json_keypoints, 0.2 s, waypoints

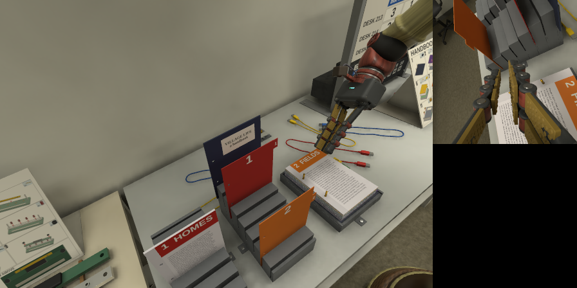R 517 254 214, -8 77 -63, 87 -26 -42, 12. Base. Camera 304 688 630, 67 -36 -65, -58 -80 -15
{"arm": {"points": [526.0, 161.8, 289.7, 502.8, 258.3, 220.4, 530.6, 250.1, 207.0]}, "base": [0.0, 0.0, 0.000]}

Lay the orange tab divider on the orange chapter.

{"arm": {"points": [497.7, 186.9, 302.8, 479.4, 286.0, 235.7, 509.3, 279.8, 226.1]}, "base": [-0.1, -0.8, 0.000]}
